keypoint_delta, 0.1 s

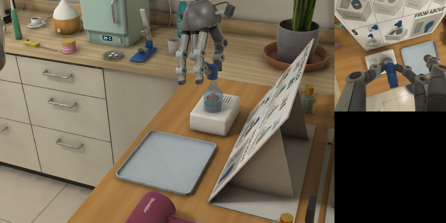R 106 493 1066, 21 95 -24, -66 -4 -75, 21, tips 0 -24 175, 30 96 176, 0 21 177, -30 94 176. Camera 690, -1 51 86, 100 3 0

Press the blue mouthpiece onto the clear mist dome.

R504506507491500489510501511t500527488i500499500m500460479r500501500
